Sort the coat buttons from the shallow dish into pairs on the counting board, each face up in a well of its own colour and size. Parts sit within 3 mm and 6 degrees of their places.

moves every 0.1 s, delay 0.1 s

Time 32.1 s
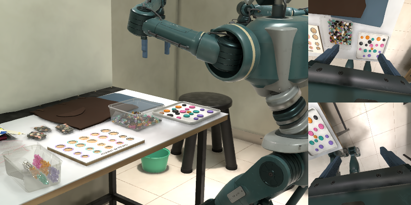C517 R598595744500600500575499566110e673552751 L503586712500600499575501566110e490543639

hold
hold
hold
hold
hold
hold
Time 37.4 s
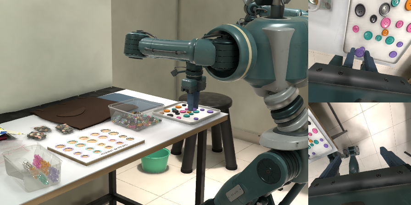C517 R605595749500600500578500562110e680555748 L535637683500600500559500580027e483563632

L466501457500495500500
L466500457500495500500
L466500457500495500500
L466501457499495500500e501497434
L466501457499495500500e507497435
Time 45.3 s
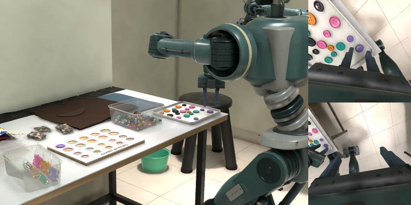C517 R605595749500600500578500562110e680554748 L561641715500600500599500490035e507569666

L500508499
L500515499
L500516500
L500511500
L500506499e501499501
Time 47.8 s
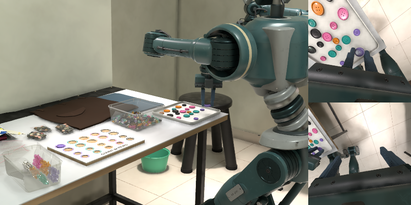C517 R605595749500600500578500562110e680555748 L554637706500600500600500499027e499565658

L465498456499487500500e466492458
L465500456500487500500
L466500456499487500500
L466500456499487500500
L465500456499487501500
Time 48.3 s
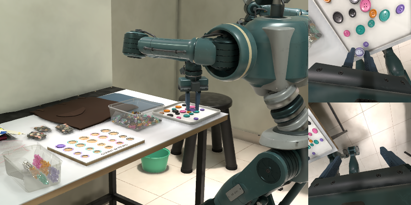C517 R605595749500600500578500562110e680554748 L536637683500600500597499523027e483563633

L465501456500488501500e484494441
L465500457500488500500
L466500457499487500500
L465500456499487500500
L465500456500487500500
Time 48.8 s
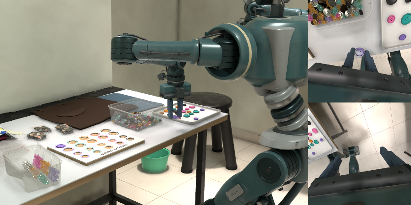C517 R605595749500600500578500562110e680554748 L517637660500600500590500544027e478562599

L465500456500487500500
L465501457499487501500
L463500459499487500500
L461500461500487500500
L457500465500487500500
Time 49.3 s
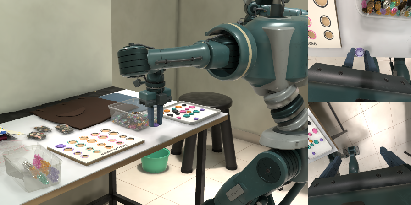C517 R605595749500600500578500562110e680554748 L498637637501600500576499564027e490564565

L454500469499488501500
L451500473499488501500
L449500476500487500500
L448500477500487500500
L448500477500487501500
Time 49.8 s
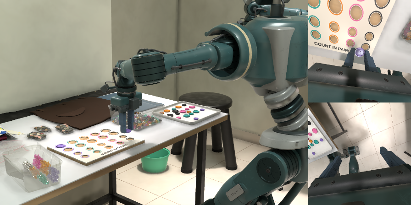C517 R605595749500600500578500562110e680554748 L472637622501600500560500580027e497565554

L449500478500487501500
L449500478500487501500
L449501478500487501500
L450501478500487500500
L453504480500487500500
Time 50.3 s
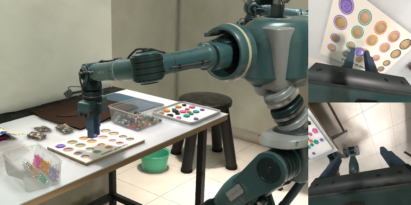C517 R605595749500600500578500562110e680554748 L445637610501600500539499592027e495564557

L458506482500488501500
L468506486499490501500
L479504491499493501500
L489503496500496501500
hold
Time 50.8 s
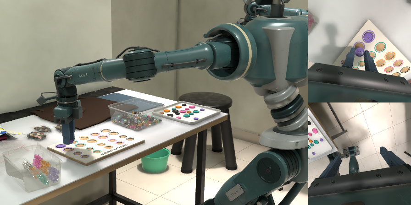C517 R605595749500600500578500562110e680554748 L431640604500600500524500597027e490565563

L500500500500500500500
hold
L500501500
L500508500
L500514499
L500514500
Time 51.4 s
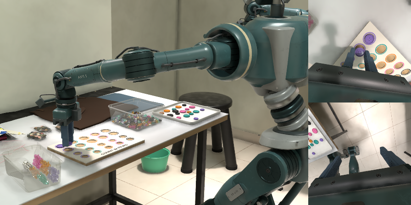C517 R605595749500600500578500562110e680554748 L430643604500600500524500597027e490565564

L500511500500500500510
L501506500500500500508
hold
L500500500
hold
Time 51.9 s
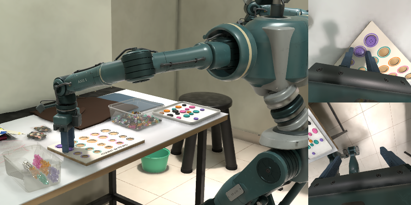C517 R605595749500600500578500562110e680554748 L431646604500600500523500597035e490566564

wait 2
L500492500
L503484501
L513479506500501500500
L525480511500503500492
L537486516500504500500
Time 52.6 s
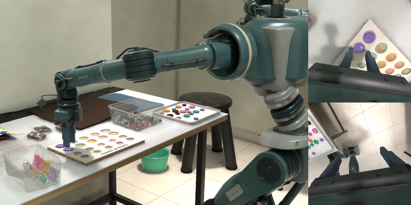C517 R605595749500600500578500562110e680554748 L434639605500600500525500597035e492564560

L545494520500505500500
L549500522500505499500
L550501522500505499500
L550500522500505499500
L550500522500505499500
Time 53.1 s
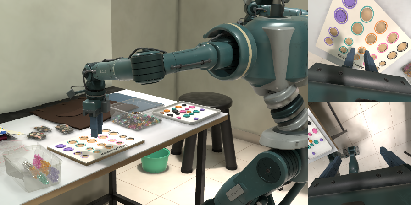C517 R605595749500600500578500562110e680554748 L461636617500600500534500594027e497564554

L550501522500505499500
L549501522500505500500
L549500522500505500500
L549500524500505499500
L547500526500505499500
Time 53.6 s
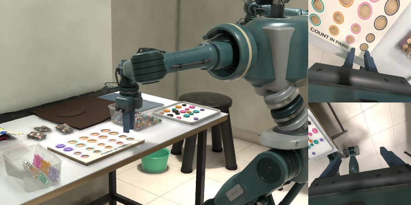C517 R605595749500600500578500562110e680554748 L487637630499600500542501591027e495564557

L544500530500505499500
Re500501500 L541500534500505500500e475502540
L538501537500505500500e473499550
L535500540500505500500e476502558
L535500541500504499500e480504561
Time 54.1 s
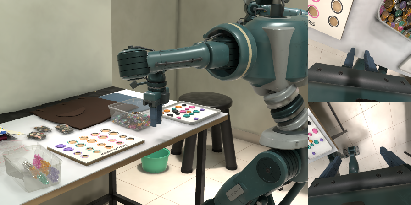C517 R605595749500600500578500562110e680555748 L507637646499600500550501587027e482566580

L535500541500504499500e485503563
L534500541500505500500
L534500542500505500500
L534501542501505499500
L534503541501505499500
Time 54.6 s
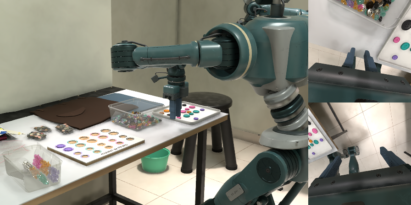C517 R605595749500600500578500562110e680555748 L525637668499600499557501582027e479569615

L534505540501505500500e513505558
L532508538500505500500
L527508534500505500500
L521506526500504500500
L514504517501503500500
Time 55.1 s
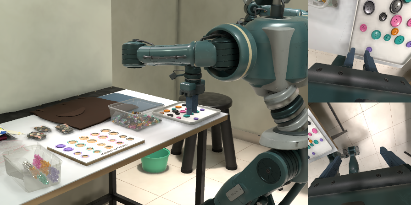C517 R605595749500600500578500562110e680555748 L542640689499600499565501576027e487572641

L507502508
L502501503
hold
hold
L500508500
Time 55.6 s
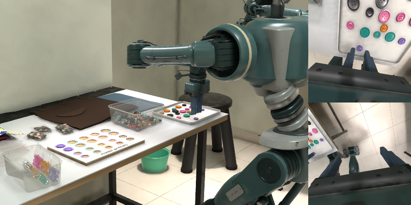C517 R605595749500600500578500562110e680555748 L544641691500600500565500576027e488573643

L500515500
L500516500
L499511500
L499506500
hold
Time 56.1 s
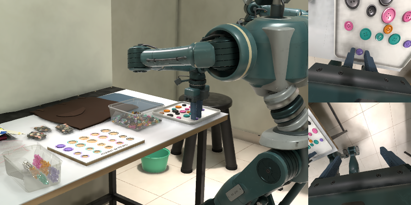C517 R605595749500600500578500562110e680555748 L544647691500600500566500576027e489576643

hold
L500500500500500500496
hold
L500500500500500500496
L500499500500500500496
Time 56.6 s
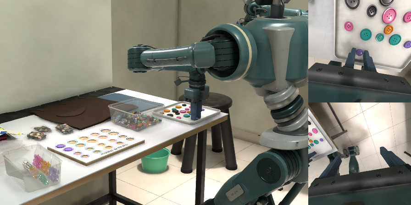C517 R605595749500600500578500562110e680555748 L544647691500600500565500576021e489576643

L500499500500500500496
L500500500500500500496
hold
L500500500500500500496
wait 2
L500492500
L498484498
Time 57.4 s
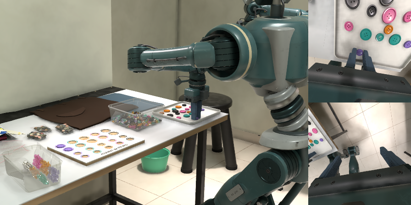C517 R605595749500600500578500562110e680555748 L544646691500600500566500576019e489576643

L491478489500499500500e490484486
L482477477500498500500
L472483466500496500500
L467492459499496500500
L464498456499496500500
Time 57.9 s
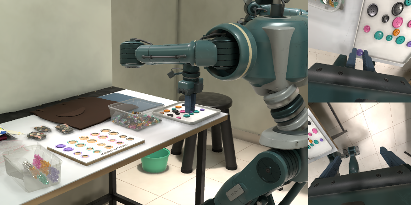C517 R605595749500600500578500562110e680555748 L531637676500600500562500579019e481569625

L464500456500495500500
L464500456500495500500e496493434
L465500456499496500500e501492432
L464500457499496500500e508493433
L464500456500495500500
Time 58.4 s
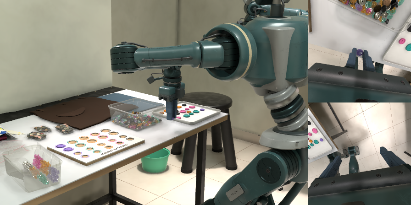C517 R605595749500600500578500562110e680555748 L514637655500600500556500583019e480566589

L463500456500495500500
L462500457499496501500
L460501460499496501500
L458501462500495500500
L455500465500495500500
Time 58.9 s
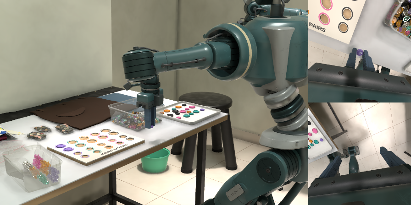C517 R605595749500600500578500562110e680555748 L493637632500600500548500588019e493565559

L453499467500495500500
L453500468500496501500
L453500469500496501500
L452500469499496501500e508501493
L452500469499495500500e504502497
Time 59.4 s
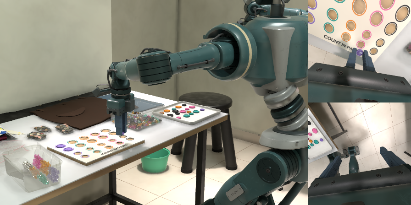C517 R605595749500600500578500562110e680555748 L468637615500600500541500591019e501564550

L452500469500495500500e501502500
L453501469500496501500e498500503
L456505472500496501500e495500506
L461507475500496501500e492500509
L470507481500496501500e493501508
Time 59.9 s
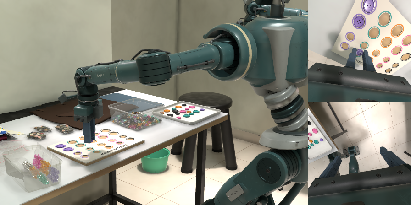C517 R605595749500600500578500562110e680555748 L445638599500600500534500594019e499564552

L480504487
L490502494499499500500
hold
hold
hold
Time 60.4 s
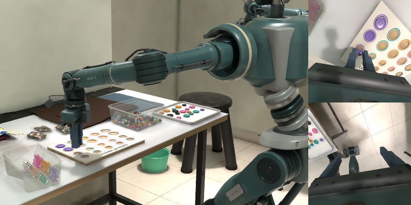C517 R605595749500600500578500562110e680555748 L439639596500600500531500595019e498564554

hold
hold
L501500499
hold
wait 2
L499508501
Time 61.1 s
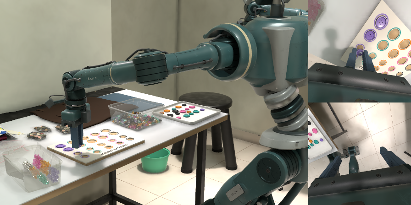C517 R605595749500600500578500562110e680555748 L440639595500600500531500595019e498564553

L499515501
L499516501
L500511501501500501510
L500506500500500500508
L500502499500500500500
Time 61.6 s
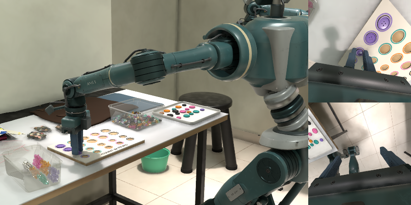C517 R605595749500600500578500562110e680555748 L439646596500600500531500595027e497565555

hold
hold
hold
L501496501
L502493503
L504494508
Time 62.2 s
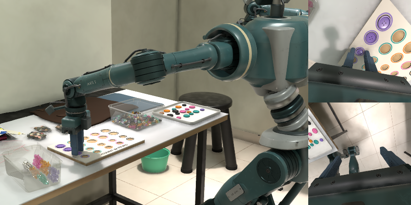C517 R605595749500600500578500562110e680555748 L440644596500600500531500595027e497564554

L504499512
L503503510
L502505506
L501504502
hold
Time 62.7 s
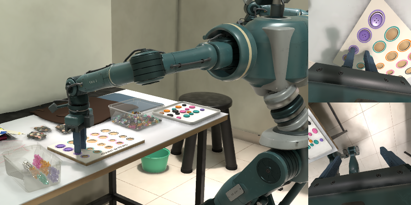C517 R605595749500600500578500562110e680555748 L441645600500600500531500595027e496565556

hold
L500493500
L502485501
L512480507500501500500
L524481514500502500497
L535488521500503500500
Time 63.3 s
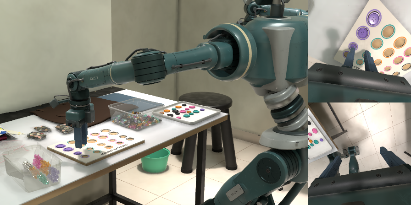C517 R605595749500600500578500562110e680555748 L446638603500600500533500594024e498564553

L543495525500503500500
L547500528500503499500
L547500528500503499500
L546500528500504499500
L546500527500504499500
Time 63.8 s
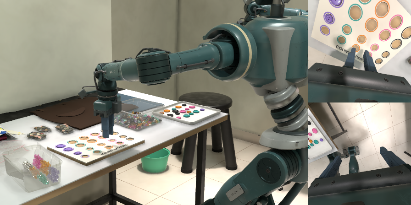C517 R605595749500600500578500562110e680555748 L470637617500600500538500592024e500563551

L547501528500504499500
L546501528500503500500
L545500529500503500500
L544500531500504499500
Re500500499 L541500535500504499500e475502536
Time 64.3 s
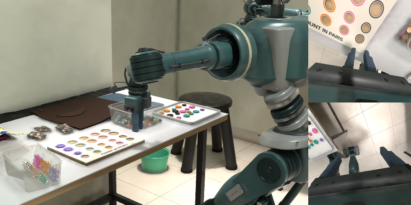C517 R605595749500600500578500562110e680555748 L492637631499600500544501590024e492565560

L538500537500504500500e473500545
L535499539500503500500e474500553
L535501541500503499500e477503559
L533500543500503500500e481503563
L533500543501504500500e488504565
